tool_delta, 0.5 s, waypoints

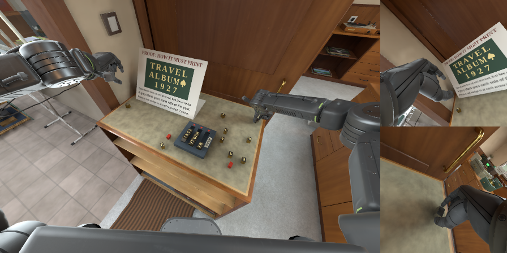R 368 503 477, 0 100 1, 87 0 50, 18, tips 13 18 104, 13 61 105, 5 36 62, -9 34 55, -18 33 50. L -244 223 422, 3 88 47, -4 47 -88, 20, tips 12 -17 105, 12 -61 106, 5 -37 62, -8 -34 55, -18 -33 50. Base. Camera 538, 0 76 65, 100 0 0

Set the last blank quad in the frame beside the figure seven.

R500500500500500500491t500504500i500491500m500500500r500499500l501500500 L500500500500500500499t500500500i500500500m500500500r500500499l500500500 B500500500
